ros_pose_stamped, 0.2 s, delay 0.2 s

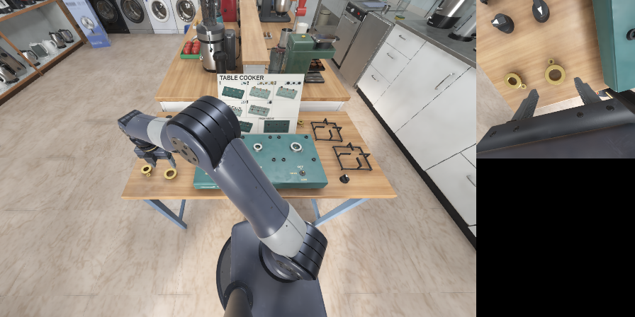R 373 464 98, 0 0 -100, -5 -100 0, 74. Base. Head 0 55. Camera 13 155 655, 57 0 -82, 0 -100 0
pose: {position: {x: 0.3727, y: 0.4641, z: 0.0977}, orientation: {x: -1.000, y: 0.025, z: 0.000, w: 0.000}}
gripper: {position: 0.0740}
base: {forward: 0.0000, left: 0.0000, turn_left: 0.000}
head: {pan: -0.002, tilt: 0.959}

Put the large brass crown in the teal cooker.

pose: {position: {x: 0.3732, y: 0.4644, z: 0.0921}, orientation: {x: -1.000, y: 0.025, z: 0.000, w: 0.002}}
base: {forward: 0.0002, left: -0.0002, turn_left: 0.000}
head: {pan: -0.001, tilt: 0.957}
